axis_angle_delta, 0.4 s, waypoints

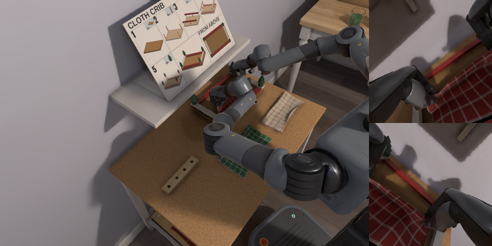R 726 -186 61, 0 -1 -100, 96 28 0, 1, tips 16 34 125, 24 51 125, 6 52 126, -14 43 56. L 669 0 59, 7 4 -100, -96 -28 -7, 0, tips 16 -35 125, 24 -51 125, 6 -50 126, -14 -43 57. Base. Camera -42 614 1058, 55 -32 -77, -59 -80 -9

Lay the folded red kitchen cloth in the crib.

right position: 0.4 0.0 -0.6; rotation: -0.08 -0.98 0.19 0.2; gripper: 0.0; thumb: 0.2 2.2 -0.7; index: -0.1 -0.8 -0.3; middle: 0.0 -0.8 -0.5; ring: 0.0 0.0 0.0
left position: 0.4 0.0 -0.6; rotation: 0.01 -1.00 -0.06 0.1; thumb: 0.2 -1.8 -0.6; index: -0.1 0.8 -0.3; middle: 0.0 0.9 -0.5; ring: 0.0 0.0 -0.1
base: 0.0 0.0 0.0
